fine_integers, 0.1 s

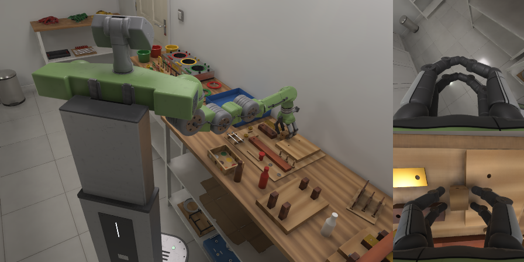R 581 -650 53, 6 -18 -98, -70 -71 9, 49, tips 19 -33 147, 18 33 147, -18 32 146, -18 -32 146. L 460 418 184, 62 35 -70, 12 -93 -35, 0, tips 18 7 141, 18 -2 142, -18 -4 141, -18 4 141. Base. Camera -744 -408 961, 79 16 -59, 22 -97 4
58116,-65045,5269,27640,-11281,1831,4922,1872,-3269,14686,1842,3253,14658,-1842,3243,14644,-1842,-3219,14626,45961,41826,18381,-25942,78,-9388,0,1843,661,14103,1842,-210,14219,-1842,-447,14145,-1842,433,14122,0,0,0

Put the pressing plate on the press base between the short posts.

58112,-65054,5263,27637,-11282,1834,4445,1872,-2919,14686,1842,2903,14658,-1842,2943,14644,-1842,-2969,14626,45961,41820,18379,-25957,77,-9375,0,1843,-1623,12484,1842,3074,11370,-1842,2856,11380,-1842,-2827,11352,-4,5,-3
